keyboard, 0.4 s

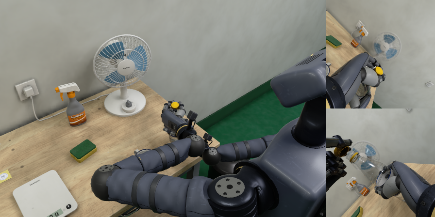R 18 877 901, -98 -1 19, 19 -18 96, 15, tips 15 25 122, 21 61 124, 4 50 124, -12 56 121, -28 85 109. L 52 744 881, 26 9 96, 96 0 -26, 2, tips 16 -36 122, 16 -61 124, 6 -45 62, -10 -43 56, -22 -42 51. Camera 1849, 0 66 75, 100 0 0

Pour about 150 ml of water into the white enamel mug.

R> x15 L> x2
